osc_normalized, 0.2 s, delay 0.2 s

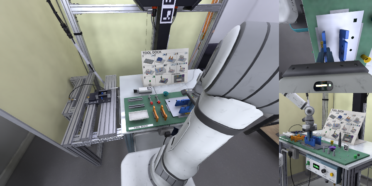R 323 -242 67, 1 0 -100, 100 0 1, 8. Camera 4 137 562, 71 -12 -69, -16 -99 0

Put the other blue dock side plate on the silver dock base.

[0.000, 0.000, 0.000, 0.000, 0.000, 0.000, 0.64]
